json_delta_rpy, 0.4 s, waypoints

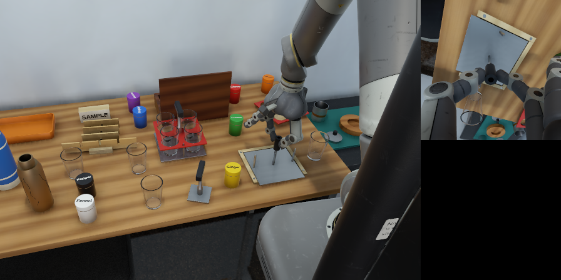R 486 -4 111, 3 1 -100, 91 41 3, 13, tips 0 -20 175, 30 102 174, 0 17 178, -30 102 174. Base. Camera -257 376 761, 75 -18 -64, -20 -98 4

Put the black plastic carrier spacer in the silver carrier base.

{"arm": {"position": {"x": -0.8, "y": 0.3, "z": -12.9}, "rotation": {"roll": -0.1, "pitch": -0.5, "yaw": 0.0}, "grip": 0.00, "thumb": {"thumb_x": 0.0, "thumb_y": 11.0, "thumb_z": -4.0}, "index": {"index_x": 0.0, "index_y": 6.0, "index_z": -4.3}, "middle": {"middle_x": 0.0, "middle_y": -18.0, "middle_z": -7.0}, "ring": {"ring_x": 0.0, "ring_y": 6.0, "ring_z": -4.3}}, "base": {"forward": -0.1, "left": 0.0, "turn_left": 0.0}}
